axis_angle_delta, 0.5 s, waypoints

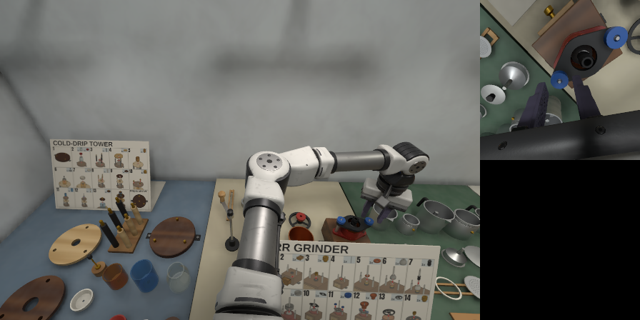R 698 -380 947, 1 0 -100, 43 90 0, 34. Base. Camera 257 6 1475, 80 5 -60, 6 -100 0

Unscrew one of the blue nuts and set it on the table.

position: 0.0 0.0 0.0; rotation: 0.01 0.00 -1.00 24.1
base: 0.0 0.0 0.0
